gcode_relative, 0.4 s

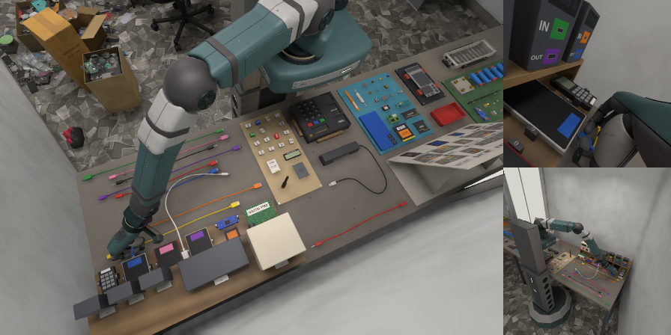R 333 -652 829, 25 -7 -97, 7 -99 9, 1, tips 19 34 107, 19 56 108, 7 44 63. Base. Camera 519 -356 1690, -33 18 -93, 40 92 3

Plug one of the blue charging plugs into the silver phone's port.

G91 G1 X1.9 Y-0.1 Z-0.7 A0.0 B0.0 C0.0 S0.1
M100 (thumb) -2.6 -10.9 8.8
M100 (index) -2.2 9.4 9.4
M100 (middle) 0.0 1.0 -3.7
